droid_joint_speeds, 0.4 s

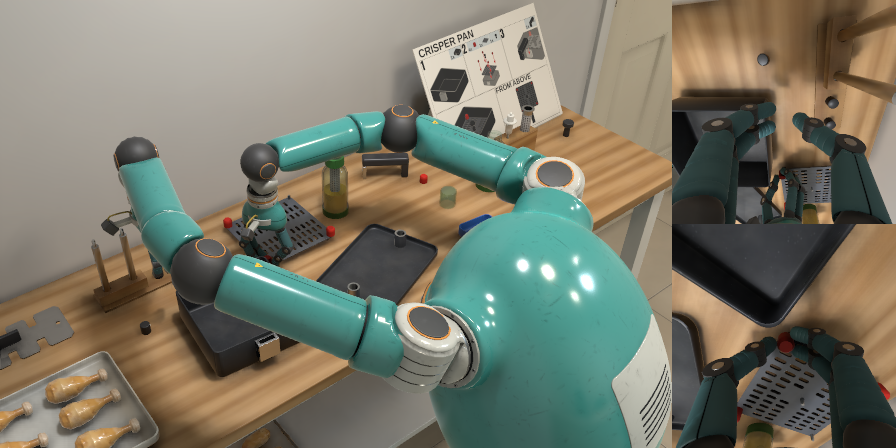R joints 117 28 -74 71 94 -91 51, 542 45 34, 0 1 -100, 96 30 0, 15, tips 0 -17 145, 12 15 146, -12 16 147. L joints 126 58 -93 61 -70 93 5, 630 245 120, 0 0 -100, 91 -42 -1, 18, tips 0 18 146, 12 -17 146, -12 -17 146. Torso joints 404. Base. Camera -287 895 1068, 47 -62 -63, -80 -60 -2

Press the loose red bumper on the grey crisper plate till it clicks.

[0.07, 0.00, 0.04, -0.06, 0.04, -0.08, -0.03, 0.86, 0.000, 0.000, 0.000, 0.000, 0.003, 0.000, 0.000, 0.000, 0.000, 0.00, 0.00, 0.00, 0.00, 0.00, 0.00, 0.00, 0.86, 0.000, 0.000, 0.000, 0.000, 0.000, 0.000, 0.000, 0.000, 0.000, 0.000, 0.000, 0.000, 0.000]
